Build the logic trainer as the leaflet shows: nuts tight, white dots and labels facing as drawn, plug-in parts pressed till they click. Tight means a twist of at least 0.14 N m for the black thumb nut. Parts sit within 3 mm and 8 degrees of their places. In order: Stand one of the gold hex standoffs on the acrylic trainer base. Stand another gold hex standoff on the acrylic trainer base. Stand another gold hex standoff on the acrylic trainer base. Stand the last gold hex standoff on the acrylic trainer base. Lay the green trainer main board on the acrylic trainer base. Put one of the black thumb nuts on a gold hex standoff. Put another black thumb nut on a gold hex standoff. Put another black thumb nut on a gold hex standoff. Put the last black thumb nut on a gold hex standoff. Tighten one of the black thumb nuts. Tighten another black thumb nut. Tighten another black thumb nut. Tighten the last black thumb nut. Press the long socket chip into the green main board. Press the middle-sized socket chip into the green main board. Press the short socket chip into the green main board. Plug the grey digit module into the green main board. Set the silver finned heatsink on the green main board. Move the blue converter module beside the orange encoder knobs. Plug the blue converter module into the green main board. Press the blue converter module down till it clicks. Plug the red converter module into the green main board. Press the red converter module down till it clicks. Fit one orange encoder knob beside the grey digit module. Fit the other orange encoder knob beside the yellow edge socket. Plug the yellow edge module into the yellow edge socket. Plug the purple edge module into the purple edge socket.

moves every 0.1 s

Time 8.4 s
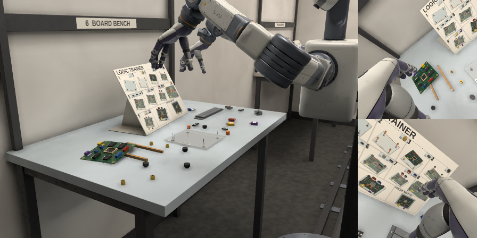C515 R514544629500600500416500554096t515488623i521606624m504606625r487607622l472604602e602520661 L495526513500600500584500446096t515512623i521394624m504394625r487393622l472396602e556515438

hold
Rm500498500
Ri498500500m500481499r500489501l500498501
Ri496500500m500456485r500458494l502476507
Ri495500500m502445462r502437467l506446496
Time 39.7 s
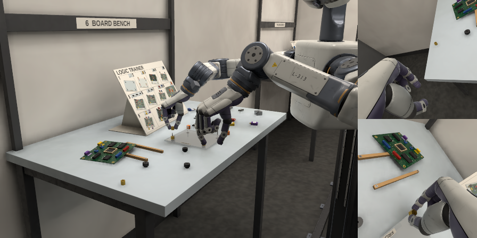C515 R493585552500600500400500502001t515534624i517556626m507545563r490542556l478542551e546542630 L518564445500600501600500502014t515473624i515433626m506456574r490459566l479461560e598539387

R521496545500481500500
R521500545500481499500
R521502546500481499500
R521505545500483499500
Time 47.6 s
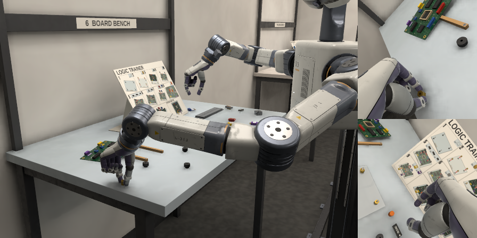C515 R515564600500600500400500498013t515527624i515568625m506543574r490540566l478539560e593531663 L458600466500600500572500431002t515467624i516443626m506456574r490459566l479461560e551559424

Lt501487496i502512495
Lm500500497r500500497l501500497
Li502512496m500500497r500500497l501499498
Lm500500497l501499498
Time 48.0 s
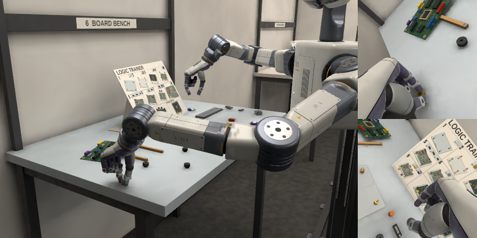C515 R515564600500600500400500498013t515527624i515568625m506543574r490540566l478539560e593531663 L458600466500600500572500431001t515466624i516444625m506456570r490460562l479460556e551559424

Lm500500497r500500497l500500498
hold
Lm500500497r500499497l500500498
L500500500
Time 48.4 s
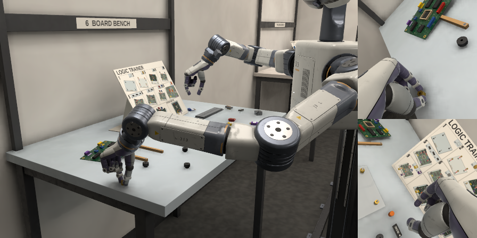C515 R515564600500600500400500498013t515527624i515568625m506543574r490540566l478539560e593531663 L458600466500600500572500431001t515466624i517444626m506456567r490459559l479460554e551559424

L500490501m500500497r500499498l500499498
L501478503500501500500
L508466511500504500500m500499498r499499499e499486494
L518464521500507500500e500486492
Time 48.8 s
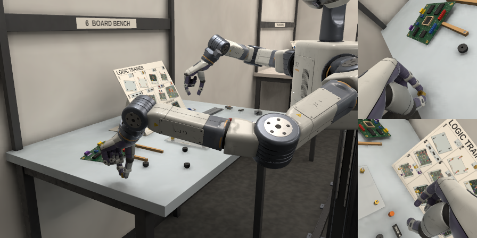C515 R515564600500600500400500498013t515527624i515568625m506543574r490540566l478539560e593531663 L459593467500600500571500429001t515465624i517443626m506456564r490458557l479459552e551556423

L527471533500509500500m500499499r499499499l500499499
L532483541500509499500
L535493545500510499500
L536497545501511500500
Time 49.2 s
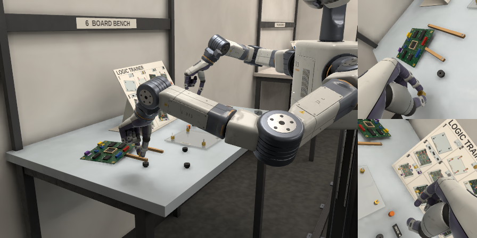C515 R515564600500600500400500498013t515527624i515568625m506543574r490540566l478539560e593531663 L471585483500600499561500421002t515465624i517443626m506455563r490458556l478458551e552555421

L537499545501511500500
L537500545500511499500
L536500545500511499500t502489497r500499500
L536500546500511499500
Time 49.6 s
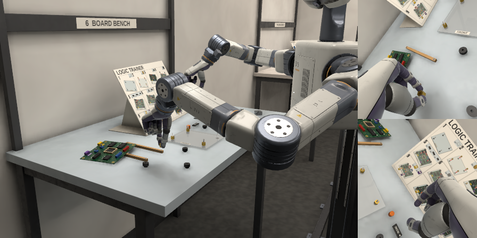C515 R515564600500600500400500498013t515527624i515568625m506543574r490540566l478539560e593531663 L486584501500600500548500412002t515465624i517443626m506455563r490457556l478458551e551558424

L536500546501511500500e493503513
L537500546501512500500
L536500545500512500500
L536500545500512499500
